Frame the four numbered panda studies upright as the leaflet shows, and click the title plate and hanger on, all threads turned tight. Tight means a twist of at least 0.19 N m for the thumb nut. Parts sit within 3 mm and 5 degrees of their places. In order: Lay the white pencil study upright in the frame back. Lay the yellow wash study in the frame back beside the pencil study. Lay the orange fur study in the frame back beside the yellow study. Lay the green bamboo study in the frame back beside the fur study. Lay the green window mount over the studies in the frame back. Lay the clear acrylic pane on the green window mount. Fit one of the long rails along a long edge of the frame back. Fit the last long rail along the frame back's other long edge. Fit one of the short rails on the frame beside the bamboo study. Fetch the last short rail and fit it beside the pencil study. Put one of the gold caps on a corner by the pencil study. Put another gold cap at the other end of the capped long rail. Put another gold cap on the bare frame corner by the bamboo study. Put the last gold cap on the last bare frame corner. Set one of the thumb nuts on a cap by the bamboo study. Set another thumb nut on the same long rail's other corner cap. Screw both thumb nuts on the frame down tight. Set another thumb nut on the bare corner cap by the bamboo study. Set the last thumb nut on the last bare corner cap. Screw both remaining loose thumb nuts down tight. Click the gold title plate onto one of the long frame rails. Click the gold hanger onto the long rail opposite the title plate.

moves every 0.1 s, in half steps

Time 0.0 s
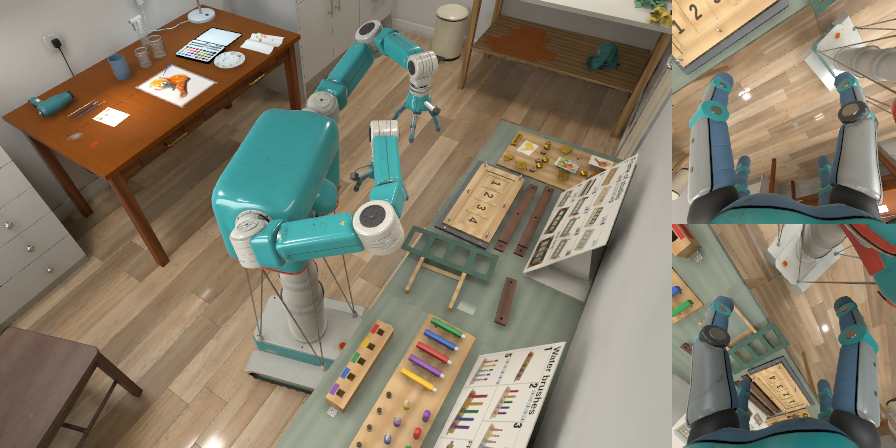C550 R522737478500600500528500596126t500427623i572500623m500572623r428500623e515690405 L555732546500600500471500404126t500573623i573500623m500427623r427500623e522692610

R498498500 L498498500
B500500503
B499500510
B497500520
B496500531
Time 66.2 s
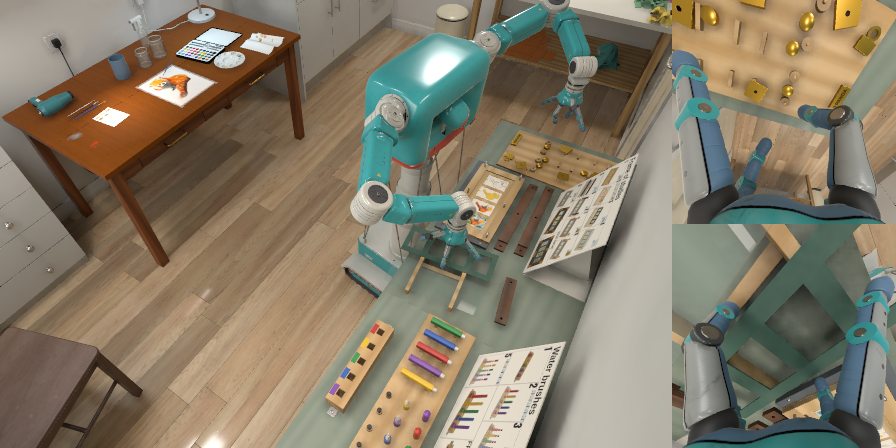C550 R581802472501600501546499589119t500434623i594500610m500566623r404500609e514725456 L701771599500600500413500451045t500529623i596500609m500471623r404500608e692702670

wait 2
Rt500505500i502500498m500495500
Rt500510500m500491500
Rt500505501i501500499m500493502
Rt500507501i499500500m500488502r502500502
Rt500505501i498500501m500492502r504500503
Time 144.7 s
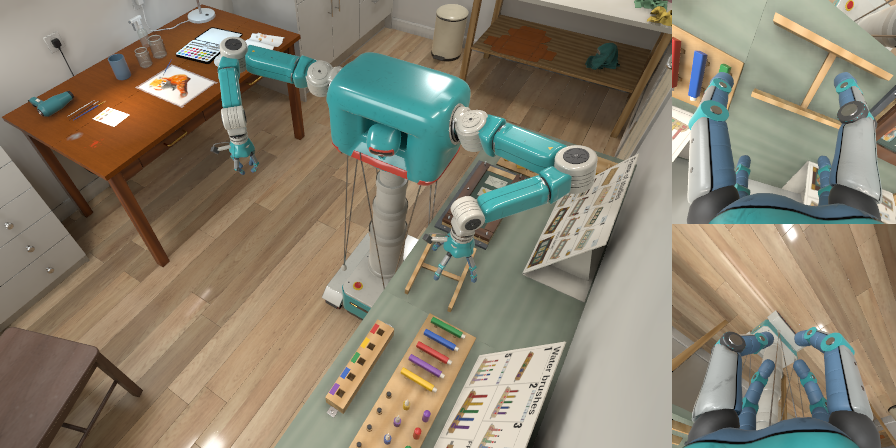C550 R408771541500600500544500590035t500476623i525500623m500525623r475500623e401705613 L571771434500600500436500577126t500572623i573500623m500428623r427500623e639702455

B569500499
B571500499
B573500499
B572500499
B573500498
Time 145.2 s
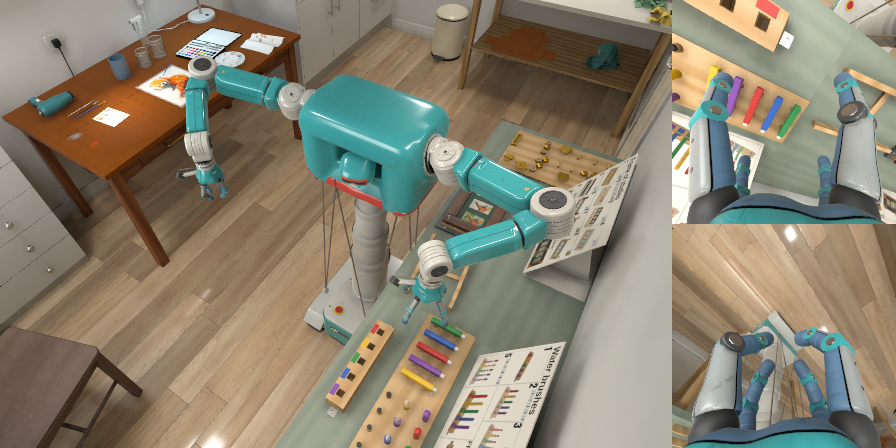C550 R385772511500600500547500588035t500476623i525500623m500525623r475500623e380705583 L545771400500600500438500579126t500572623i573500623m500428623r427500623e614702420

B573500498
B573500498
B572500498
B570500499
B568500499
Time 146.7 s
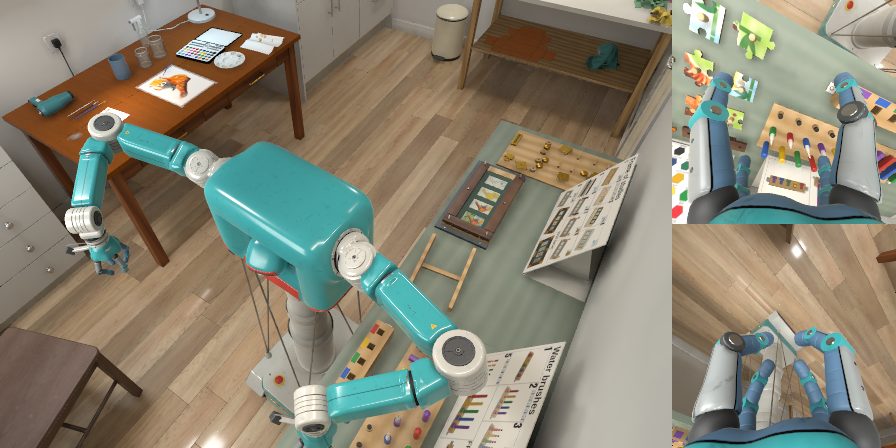C550 R327772441500600500552500585035t500476623i525500623m500525623r475500623e326705512 L479771320500600500444500583126t500572623i573500623m500428623r427500623e548702334

B527500503
B521500503
B517500503
B511500503
B505500503
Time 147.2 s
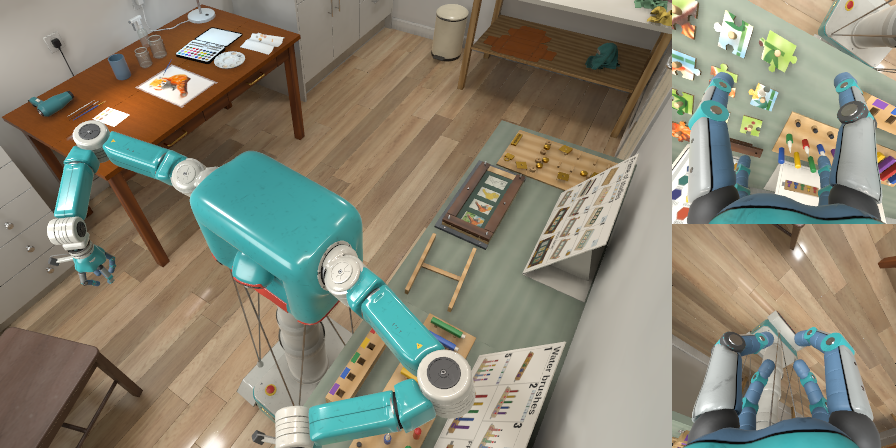C550 R319772432500600500552500585035t500476623i525500623m500525623r475500623e319705504 L471771310500600500444500583126t500572623i573500623m500428623r427500623e541702325

hold
hold
hold
hold
L506502492500494500500t500495500i495500500m500505500r505500500
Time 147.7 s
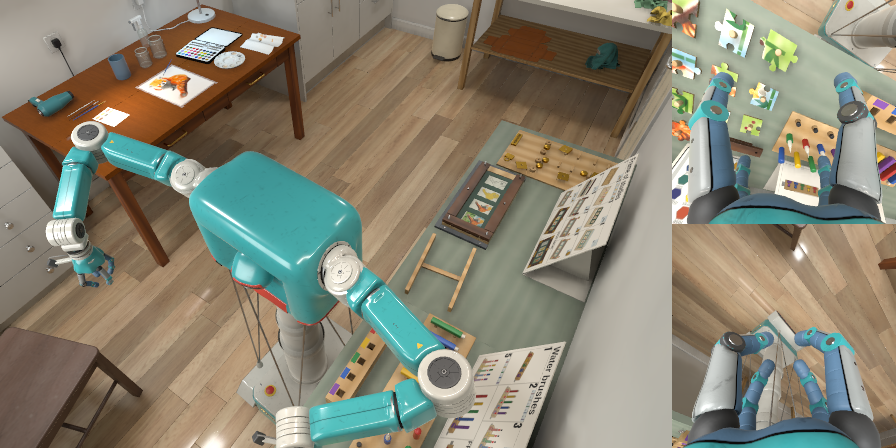C550 R319771431500600500552500585035t500476623i525500623m500525623r475500623e318705503 L471771310500600500444500583126t500572623i573500623m500428623r427500623e541702325

L516506484500486500500t500488500i488500500m500512500r512500500
L528510470500476500500i488500500r512500500
L534516460500468500500t500491499i489500499m500510499r511500499
L536518456500464500500t500494500i489500500m500510500r511500500
L538518454500464500500t500495500i488500500m500511500r512500500
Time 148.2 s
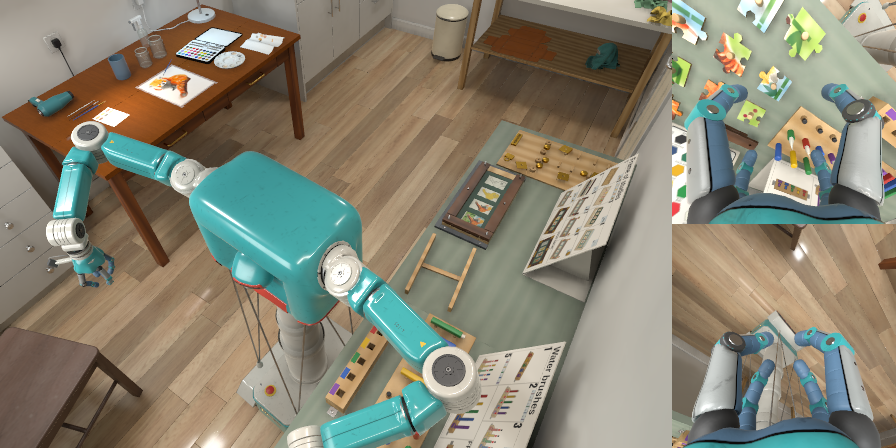C550 R319771431500600500552500585035t500476623i525500623m500525623r475500623e318705503 L478775301500600500425499567101t500558623i556500623m500444623r444500623e544703327

L540518452498464500500t500495500i488500500m500511500r512500500
L538518454498464500500t500494500i488500500m500511500r512500500
L538520454500464500500t500492500i488500500m500511500r512500500
L538520454500464500500t500491500i495500500m500510500r505500500
L538518454500464498500t500491500i495500500m500505500r505500500
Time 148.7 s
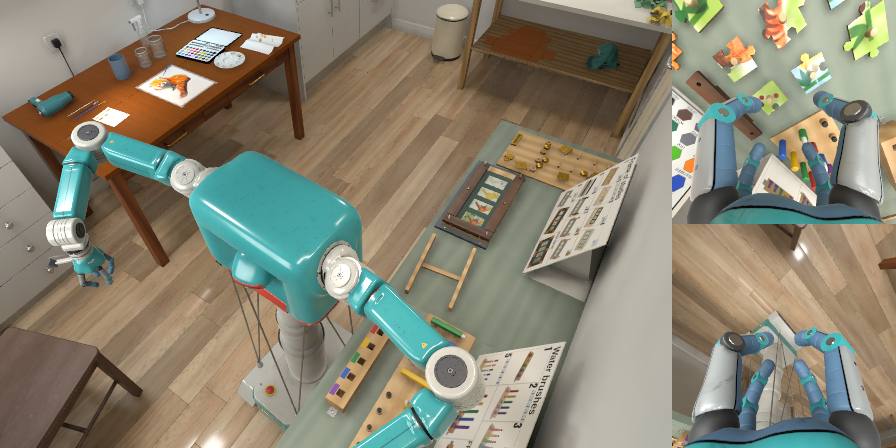C550 R319771431500600500552500585035t500476623i525500623m500525623r475500623e318705503 L489781288499600500407499537074t500547624i539500623m500460624r460500623e546704328

L536518454498464498500t500492500m500504500r503500500
L538518454498464500500t500499499m500503499
L538518454500464500500t500496499i491500498m500510498r509500498
L538520454500464500500t500499500i499500500m500501500r501500500
L536520454498464500500t500494499i495500499m500505499r505500499
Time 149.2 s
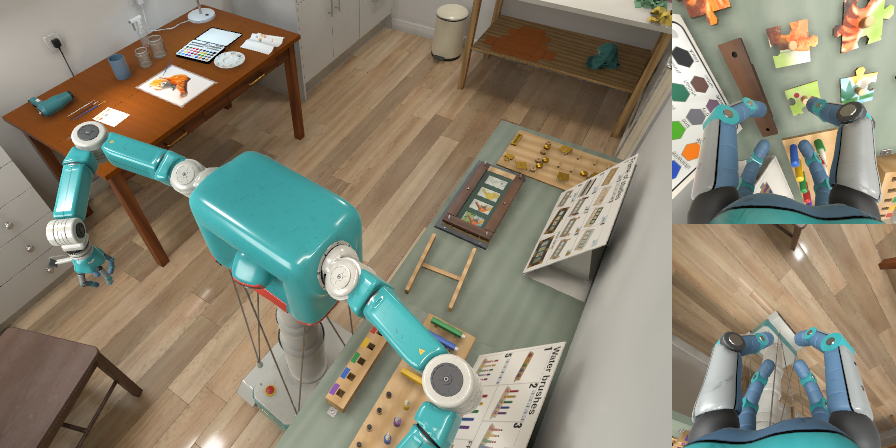C550 R319771431500600500552500585035t500476623i525500623m500525623r475500623e318705503 L499787275500600501400500503059t500540623i533500622m500467622r467500622e544708326

L536516456498466500500t500497501i503500501m500496501r497500501
L532516460500470500500t500497500
L524512472500478500500
L514508486498488500500
L506502494
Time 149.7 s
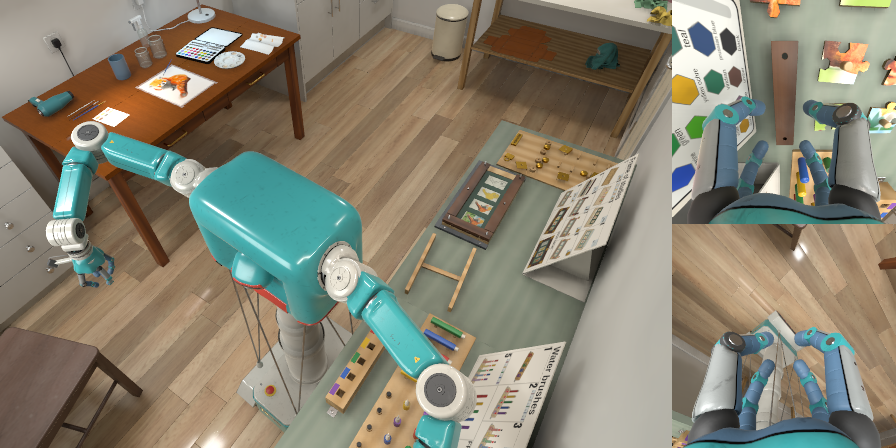C550 R319771431500600500552500585035t500476623i525500623m500525623r475500623e318705503 L506791266499600501402500479059t500536623i536500623m500464623r464500623e542711324

L502500500
hold
L502500502
hold
hold
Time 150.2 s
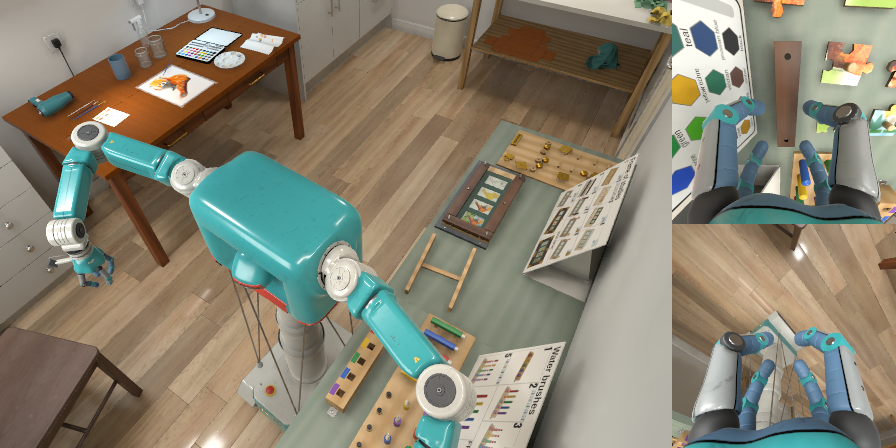C550 R319771431500600500552500585035t500476623i525500623m500525623r475500623e318705503 L506792266500600500402500479059t500536623i536500623m500464623r464500623e542712324

hold
L498508500e494502496
L498520502e492506494
L498534504e490512492
L498544504502500498500
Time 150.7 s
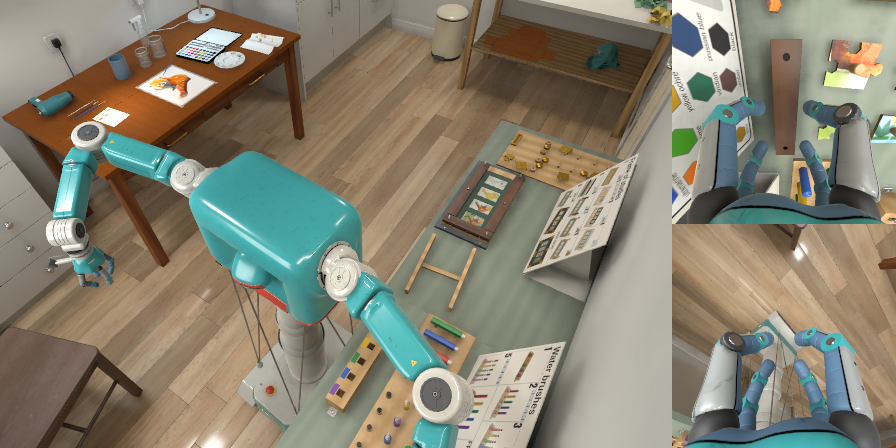C550 R319771431500600500552500585035t500476623i525500623m500525623r475500623e318705503 L506798266500600500402500479059t500536623i536500623m500464623r464500623e541713323

L498544502
L498536502500500500500
L500526502
L502518502
L502512502
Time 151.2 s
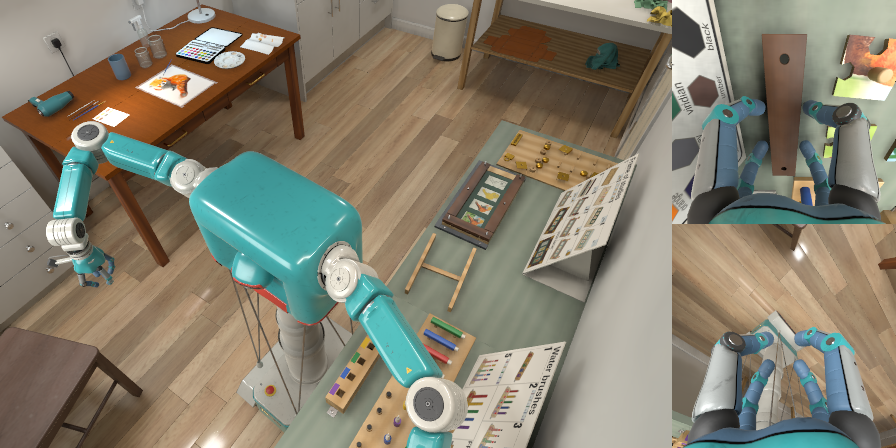C550 R319771431500600500552500585035t500476623i525500623m500525623r475500623e318705503 L506807266500600501402500479059t500536623i536500623m500464623r464500623e538718321

L500506500
L500500500
hold
Lt500496500i495500500m500505500r505500500
hold
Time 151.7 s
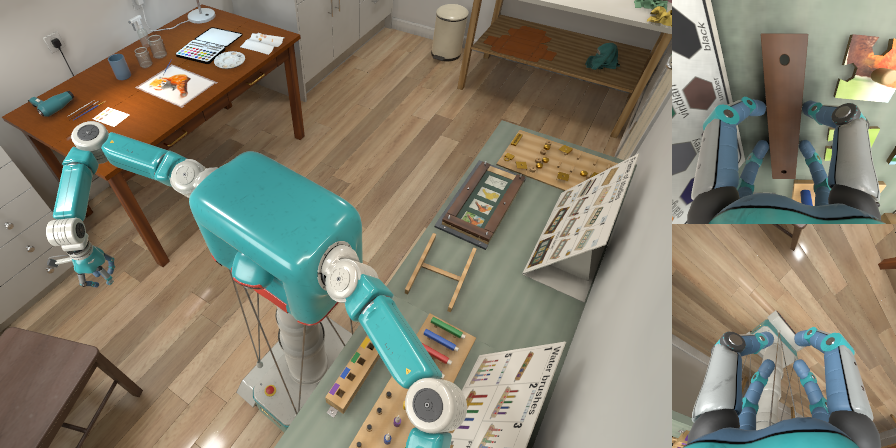C550 R319771431500600500552500585035t500476623i525500623m500525623r475500623e318705503 L506808266500600500402500479055t500534623i534500623m500466623r466500623e538719321

Lt500496500i494500500m500505500r506500500
Lt500496500i494500500m500505500r506500500
Lt500495500i499500500m500506500r501500500
Lt500496499i492500498m500507498r508500498
Lt500488496i479500492m500519493r521500492
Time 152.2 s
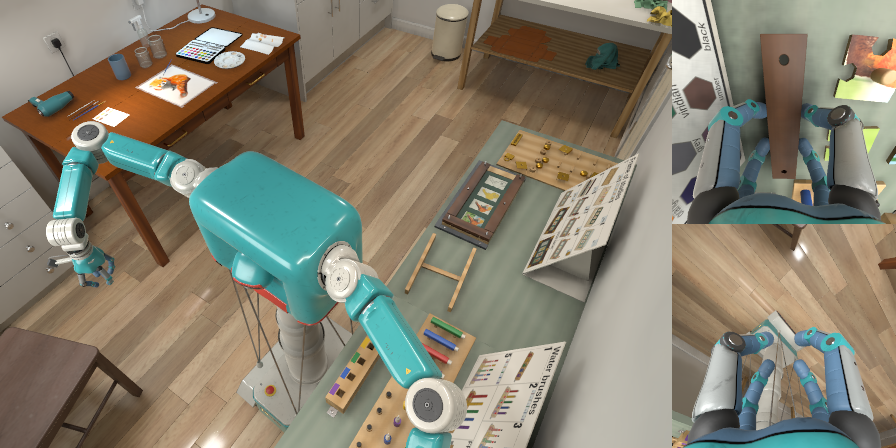C550 R319771431500600500552500585035t500476623i525500623m500525623r475500623e318705503 L505808266500600500402500479047t500530623i530500624m500470623r470500624e538718321

Lt500480491i469500484m500530485r531500484
Lt500478490i468500483m500531484r532500483
hold
Lt500480491i470500484r531500484
hold
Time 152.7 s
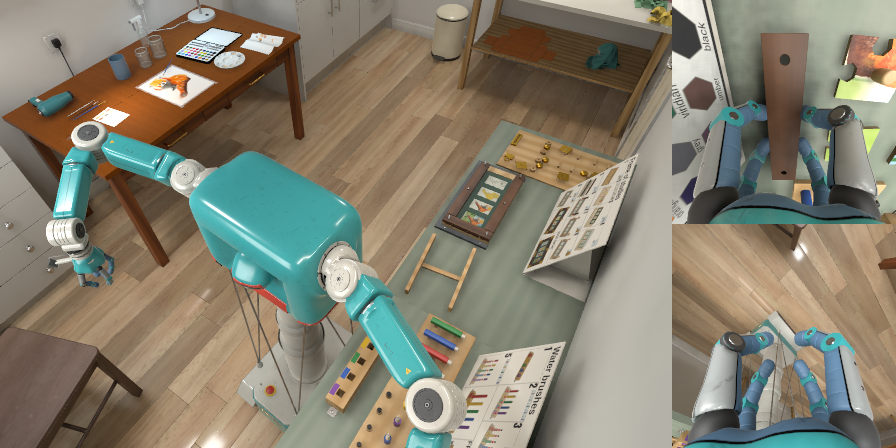C550 R319771431500600500552500585035t500476623i525500623m500525623r475500623e318705503 L506808266500600500402500479044t500529622i528500622m500472622r472500623e538719321

hold
hold
L500494502
L500486502
L500476502
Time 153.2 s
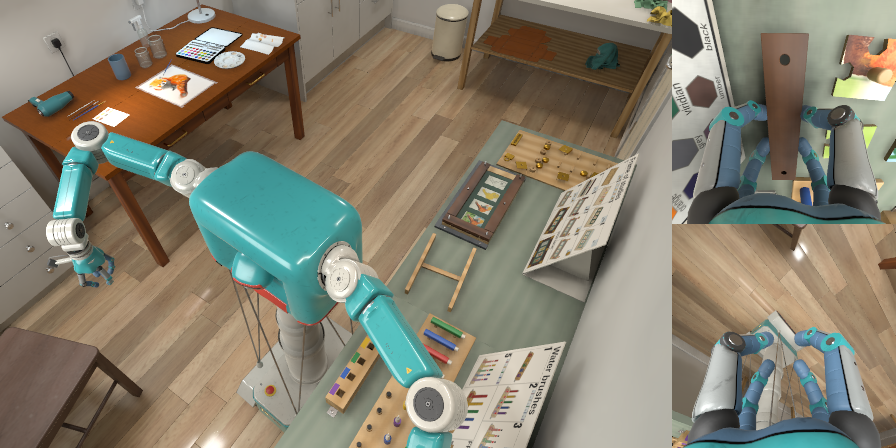C550 R319771431500600500552500585035t500476623i525500623m500525623r475500623e318705503 L505806267500600500402500479044t500529622i528500622m500472622r472500623e538718321

L498462502
L496450504
L488444510
L478440518
L460440532
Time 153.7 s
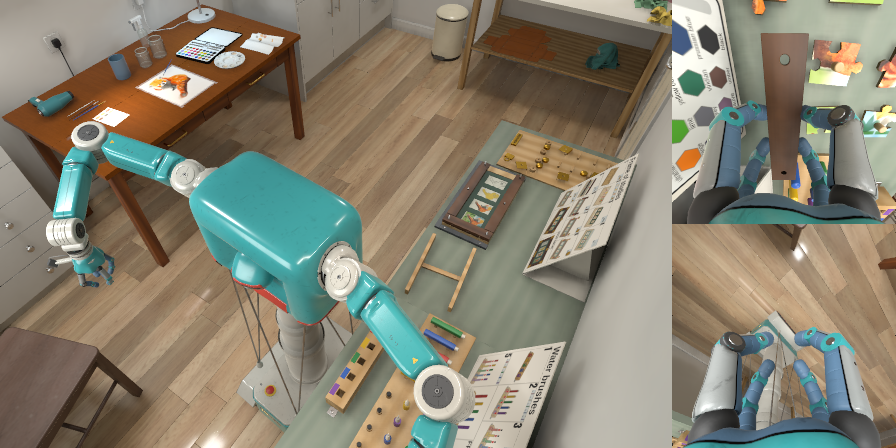C550 R319771431500600500552500585035t500476623i525500623m500525623r475500623e318705503 L502794269500600500402500479044t500529622i528500622m500472622r472500623e541711323

L446446543
L437456557
L433470569
L437484579
L439494583
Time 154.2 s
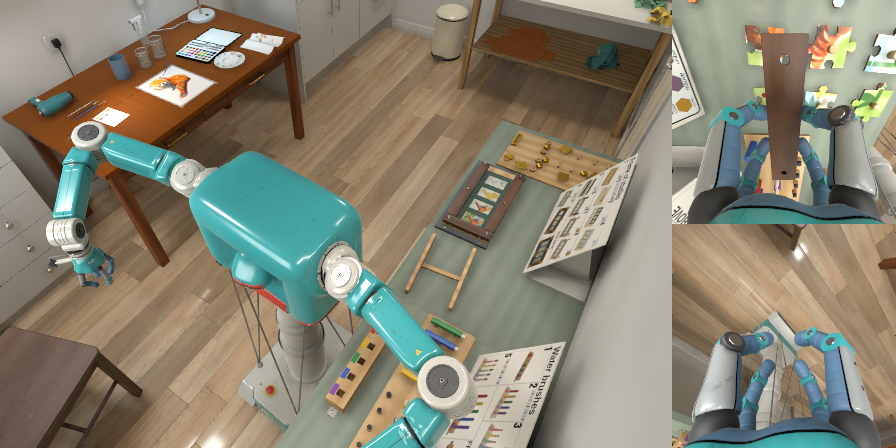C550 R319771431500600500552500585035t500476623i525500623m500525623r475500623e318705503 L484784288501600500402501479044t500529622i528500622m500472622r472500623e542706325

L439498585
L439498585e480500488
L439496583502500502500e476500486
L441496579
L455498564
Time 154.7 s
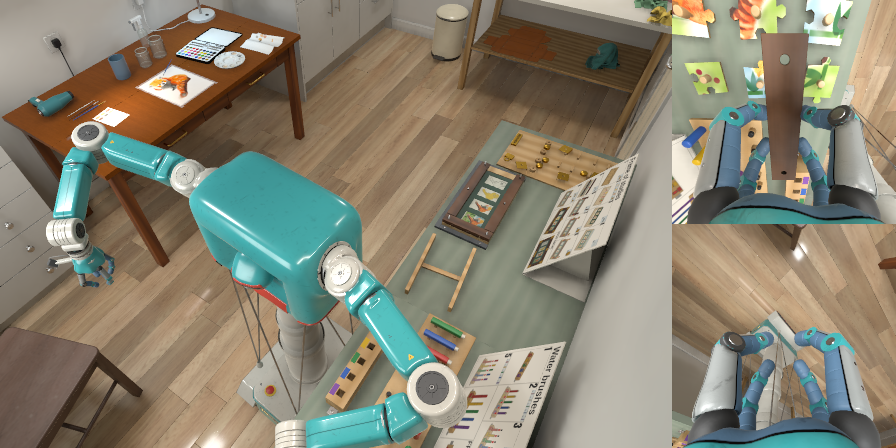C550 R319771431500600500552500585035t500476623i525500623m500525623r475500623e318705503 L468784310500600500402500479044t500529622i528500622m500472622r472500623e537707322

L472498544
L486498522
hold
hold
hold
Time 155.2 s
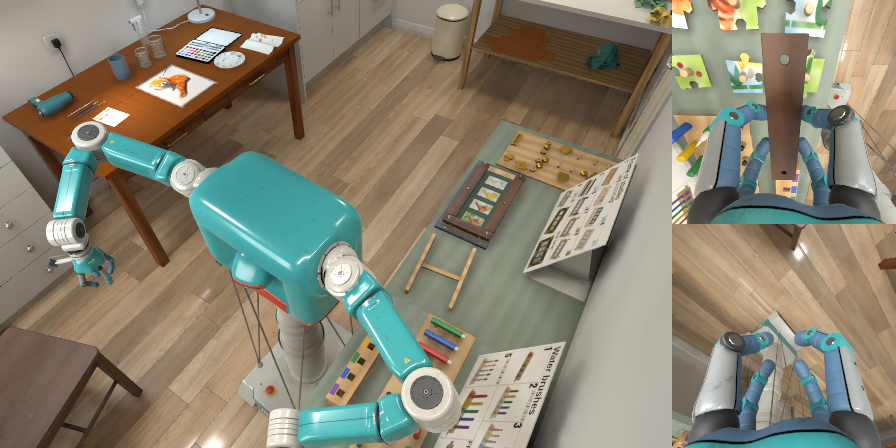C550 R319771431500600500552500585035t500476623i525500623m500525623r475500623e318705503 L465784314500600500402500479044t500529622i528500622m500472622r472500623e534708320

hold
hold
B498500500
B492500501
B486500503
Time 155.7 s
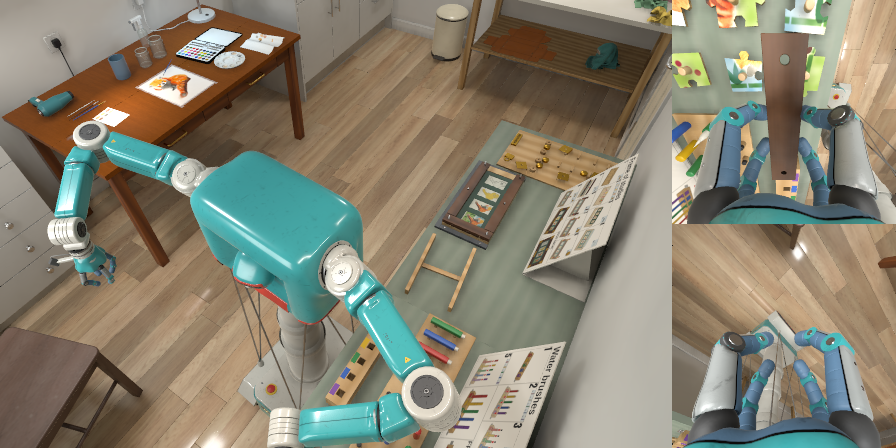C550 R320772433500600500552500585035t500476623i525500623m500525623r475500623e319705505 L466785315500600501402500479044t500529622i528500622m500472622r472500623e535708321

B481500506
B475500508
B469499510
B464499512
B458499511
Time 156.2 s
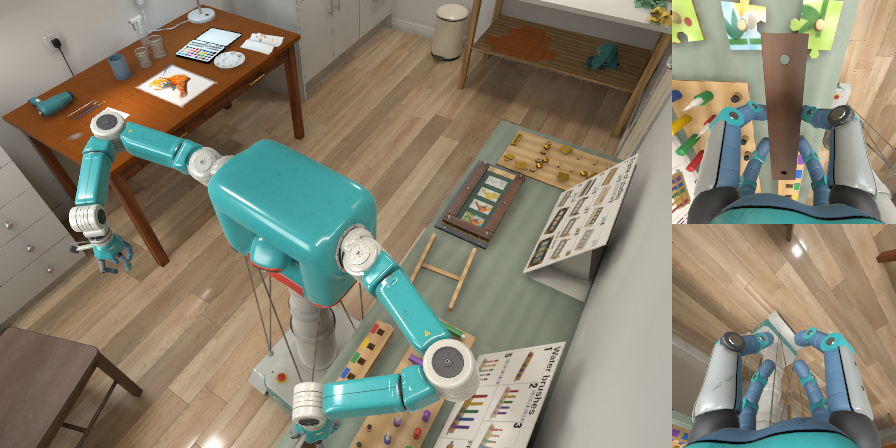C550 R329772443500600500551500586035t500476623i525500623m500525623r475500623e328705515 L476784327500600501402500478044t500529622i528500622m500472622r472500623e546708334

B454499511
B450499512
B445499513
B441500513
B438500514
